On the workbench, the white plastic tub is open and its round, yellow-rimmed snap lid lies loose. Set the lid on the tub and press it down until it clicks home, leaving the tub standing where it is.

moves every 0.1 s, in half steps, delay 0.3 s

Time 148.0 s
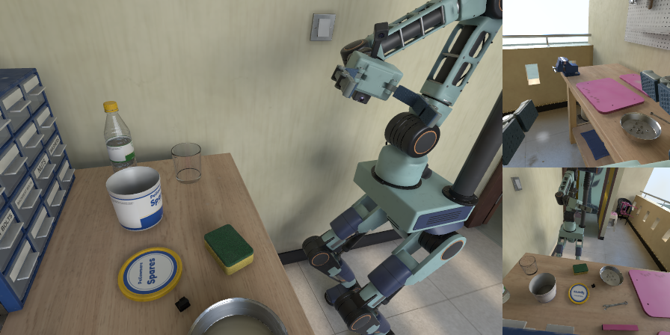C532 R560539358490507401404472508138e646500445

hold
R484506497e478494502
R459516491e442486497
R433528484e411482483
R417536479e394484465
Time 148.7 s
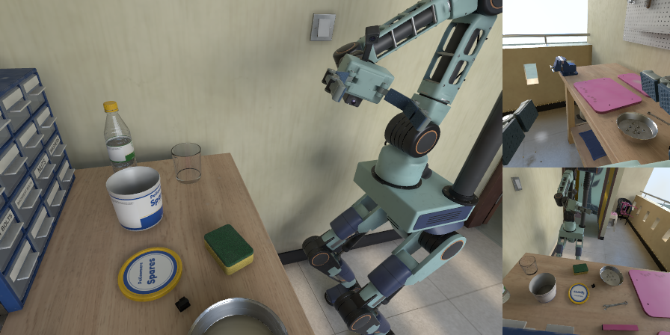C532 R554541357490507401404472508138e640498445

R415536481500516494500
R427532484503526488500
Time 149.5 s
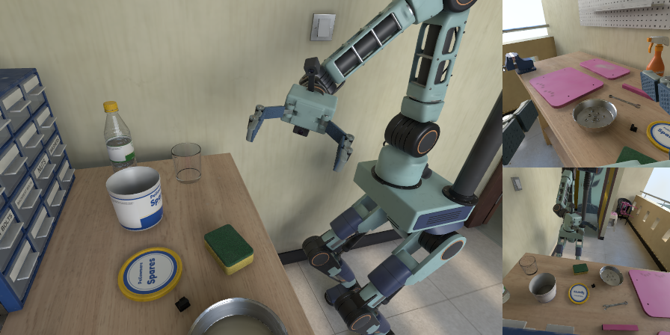C532 R519557349466514407407482532138e613497434

R439532489507538485500
R439534489507536485500
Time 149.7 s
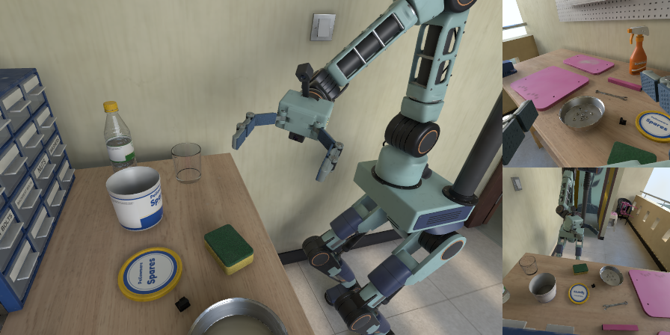C532 R512560348455518412411487543138e612497433

R439534489505536484500
R439536489505536484500
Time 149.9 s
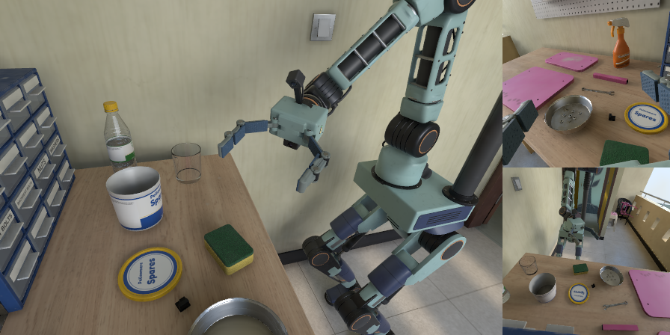C532 R505564346445522419417491554138e610497431

R453532490505530486500
R468524495505522490500
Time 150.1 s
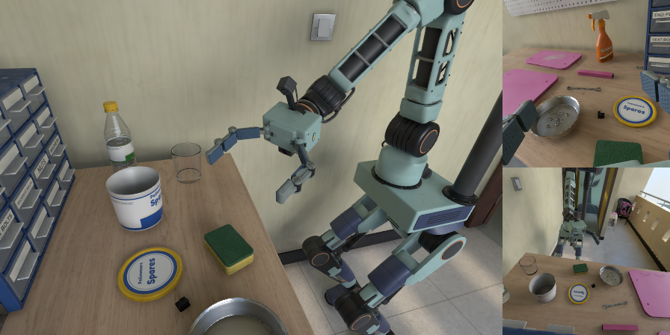C532 R498568345437528428424494565138e608498429

R476518498503518492500e503508458
R478516496502516494500e513510443
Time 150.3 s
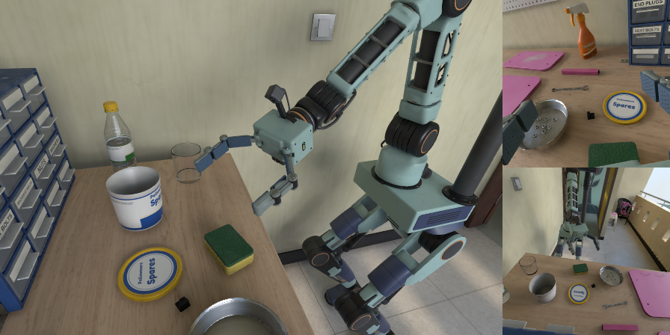C532 R491572344430533437432497574138e604499425

R479514492502514494500e515512439
R466522495503520492500e515522421
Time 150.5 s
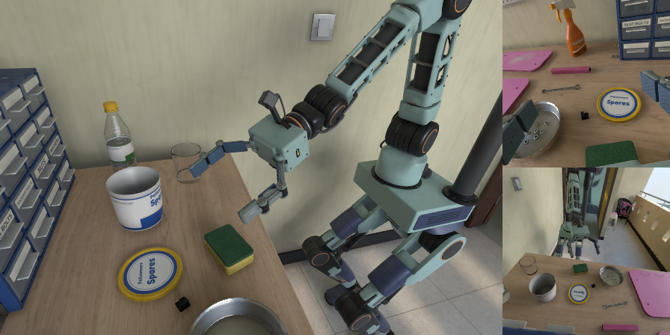C532 R488574343426536443438498578138e602499422

R452534492503528488500e512536397
R447542488505532486500e507548388
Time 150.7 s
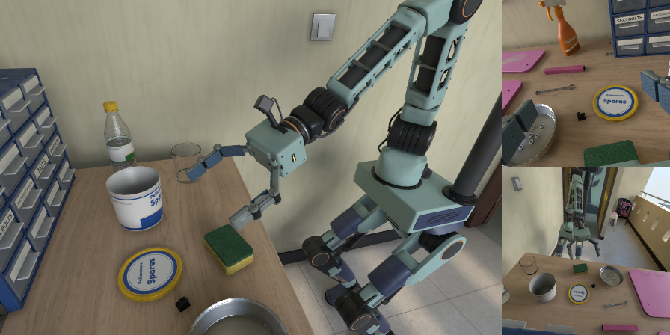C532 R486576343424538447442499582138e603501416

R447546490507534487500
R450550492505536486500
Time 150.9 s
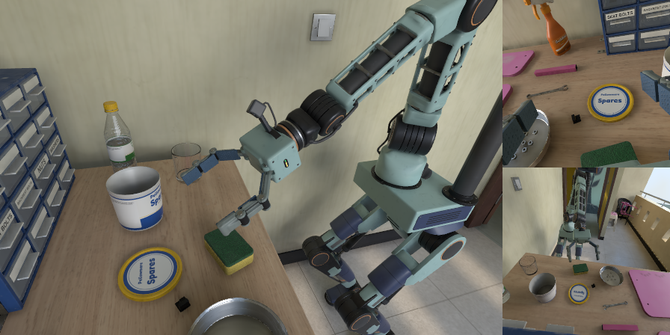C532 R482579342422542454449500586138e605503408

R454554492505536486500
R460554493505524490500
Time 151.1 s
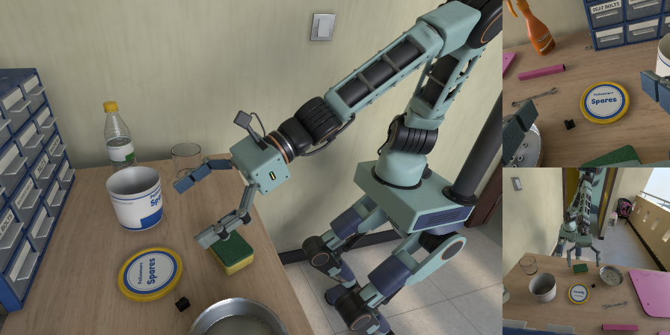C532 R476584341419547464460501592138e605508396

R470550496502510494500e466534471
R480536500e475518488
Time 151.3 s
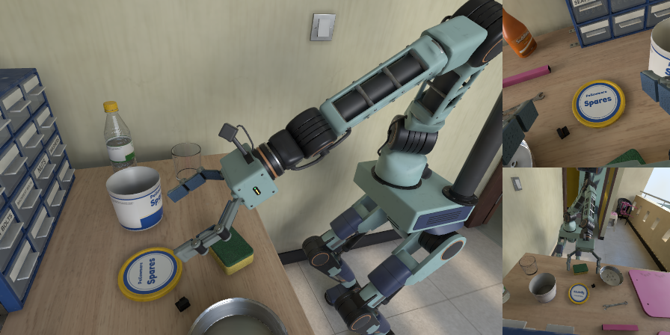C532 R471589340418552476473501596138e603514387

R490520499e486510495
R498508498e496504500
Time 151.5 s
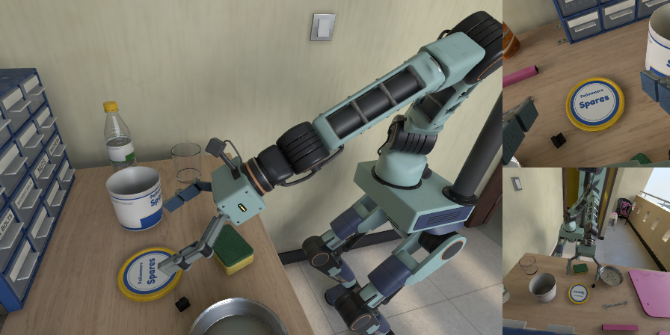C532 R467595339418555483480500598138e600520380

hold
hold
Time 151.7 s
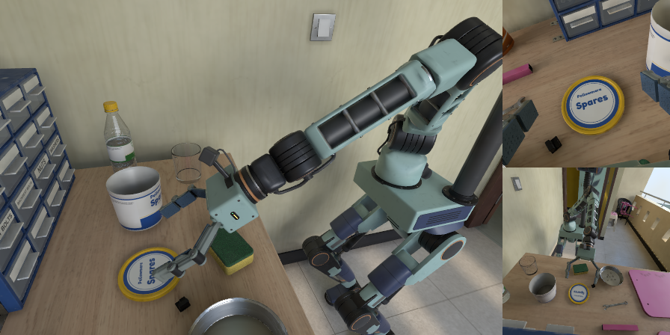C532 R465598339418556484480500598138e597522379

hold
R484520497
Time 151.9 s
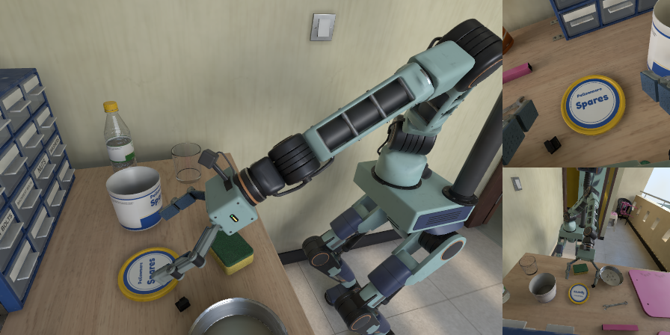C532 R465599339418555484480500598138e596523378

R473540492e469528483
R469552491e470536477
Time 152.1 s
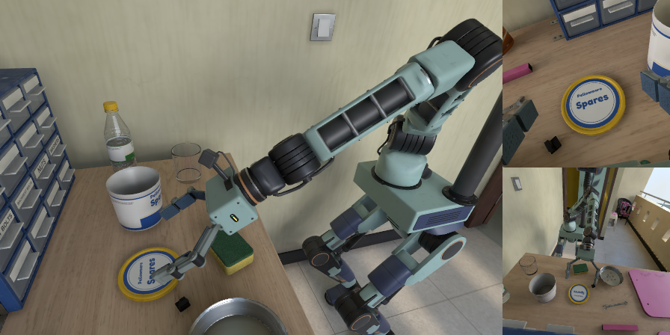C532 R465599339418555484480500598138e596522379

R479548492500500502492e478536476
R488542497e488530479
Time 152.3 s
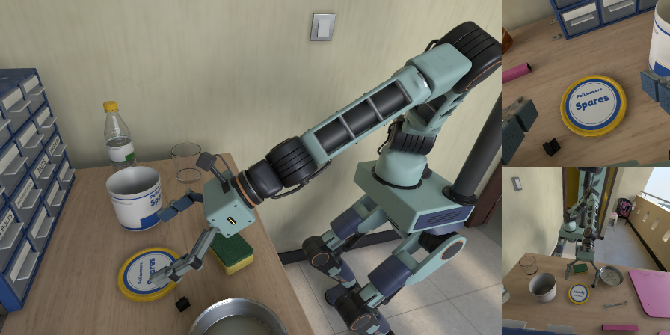C532 R463602338419556484480500598138e595524378

R494534500
R498516500
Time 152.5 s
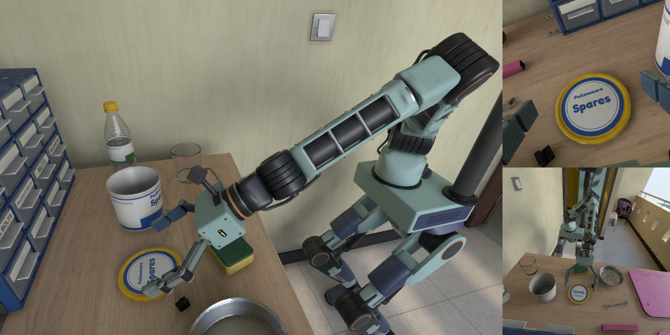C532 R460607337418556484480500598138e591528376

R500506500
hold
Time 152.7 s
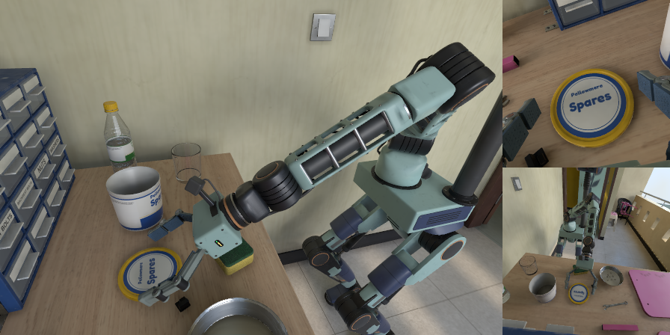C532 R458612337418555484480499598130e590531373

R500500500500500500481
hold
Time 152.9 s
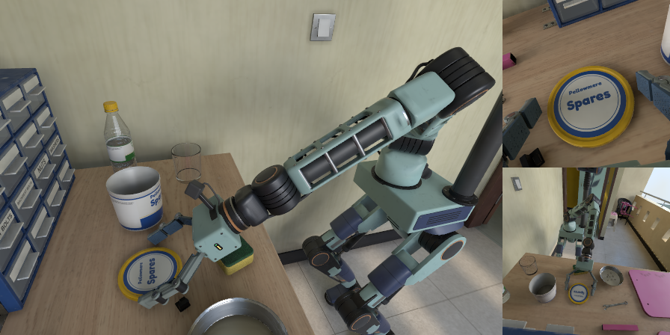C532 R458613337418555484480500598130e590533372

hold
hold
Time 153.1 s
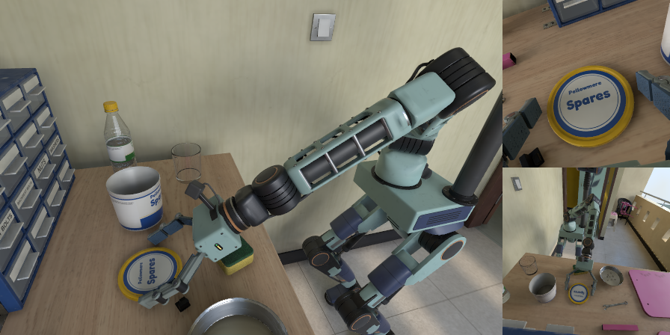C532 R458613337418555484480500598130e590533372

hold
hold
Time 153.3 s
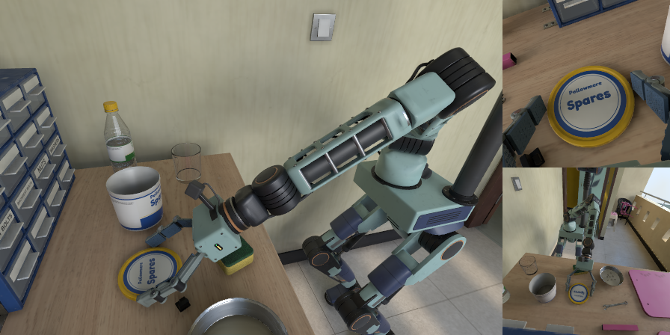C532 R458613337418555484480500598117e590533372

R500500500500500500492
hold
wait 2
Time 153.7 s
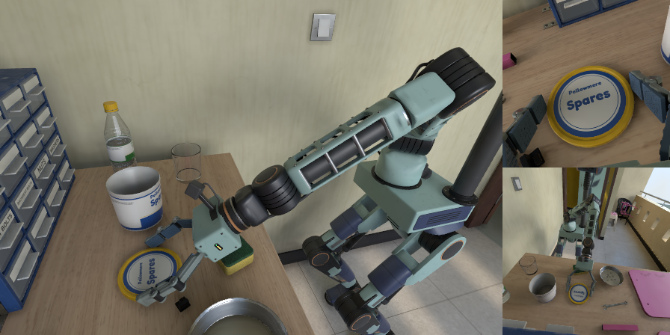C532 R458613337418555484480500598116e590533372

hold
R500476500
